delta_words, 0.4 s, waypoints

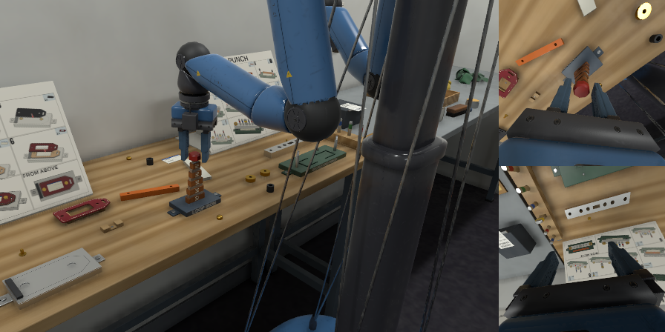R 199 302 1371, -16 97 19, -75 0 -67, 94. L -112 405 928, 0 100 0, 99 0 -16, 39. Base. Camera 1380, 2 42 91, 100 -4 0

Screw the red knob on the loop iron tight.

R right 0 L down 1 cw 16 close 15 B500500500
